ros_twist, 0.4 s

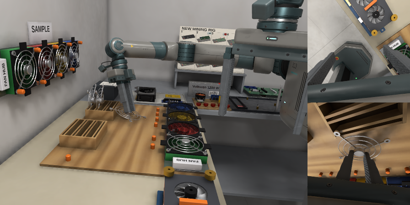R 697 -158 52, -30 27 -91, -44 -89 -12, 27. L 369 318 225, 0 0 -100, 87 -49 0, 128. Base. Camera 555 778 385, 4 -95 -30, -100 -7 6

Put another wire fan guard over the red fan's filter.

right_twist: {linear: {x: -0.057, y: 0.035, z: 0.114}, angular: {x: -0.01, y: 0.07, z: -0.30}}
right_gripper: {position: 0.000}
left_twist: {linear: {x: 0.000, y: 0.000, z: 0.000}, angular: {x: 0.00, y: 0.00, z: 0.00}}
left_gripper: {position: 0.128}
cmd_vel: {linear: {x: 0.000, y: 0.000}, angular: {z: 0.000}}
